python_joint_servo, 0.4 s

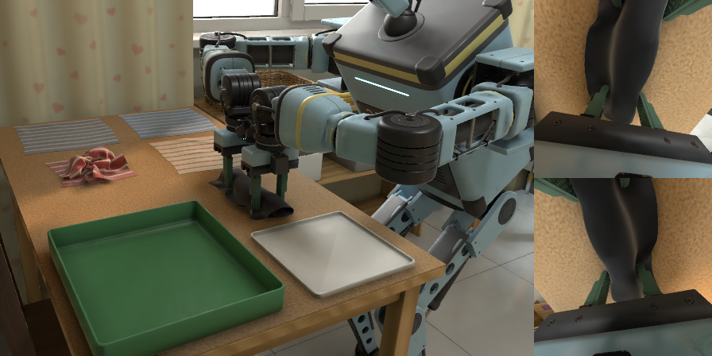R joints 123 34 -93 111 87 -86 -12, 472 -115 17, 0 2 -100, 100 -1 0, 47. L joints 120 14 -90 99 85 -90 -6, 471 5 17, 0 1 -100, -100 1 0, 49. Torso joints 280. Base. Camera 1028 847 506, -50 -77 -40, -85 53 5
right.servo_j([2.149, 0.589, -1.625, 1.944, 1.526, -1.496, -0.202])
right.gripper.move(0.047)
left.servo_j([2.099, 0.252, -1.566, 1.735, 1.487, -1.578, -0.101])
left.gripper.move(0.049)
torso.move(0.280)
base.move(0.000, 0.000, 0.000)

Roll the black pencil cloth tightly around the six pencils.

right.servo_j([2.165, 0.590, -1.643, 1.958, 1.532, -1.483, -0.190])
right.gripper.move(0.043)
left.servo_j([2.099, 0.254, -1.566, 1.749, 1.487, -1.579, -0.090])
left.gripper.move(0.045)
